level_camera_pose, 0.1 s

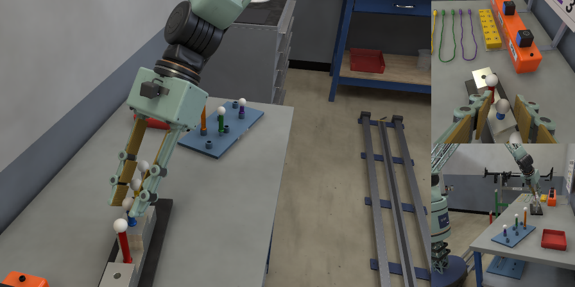R -163 501 533, -36 77 -53, -83 0 56, 42. Camera 1531, 0 57 82, 100 0 0
R459625383464577447417500556042

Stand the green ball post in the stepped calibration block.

R461618387463577448419500558042
